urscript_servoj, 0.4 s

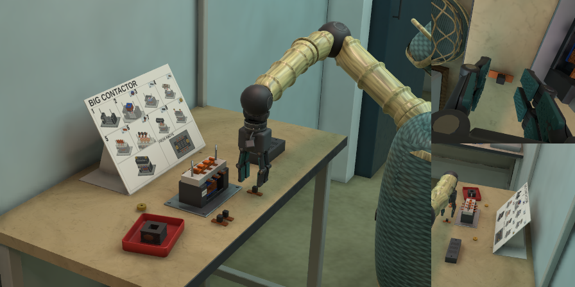R joints 119 28 78 119 -66 -80 0, 556 34 66, 0 0 -100, 100 -8 0, 46. Torso joints 442. Camera -102 1670 937, 39 -83 -40, -90 -44 1
servoj([2.0788, 0.4971, 1.3614, 2.0786, -1.1600, -1.4019, 0.0086])
rq_move(149)
set_torso([0.442])

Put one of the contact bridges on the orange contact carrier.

servoj([2.0554, 0.4909, 1.3301, 2.0937, -1.1990, -1.3665, 0.0220])
rq_move(192)
set_torso([0.443])
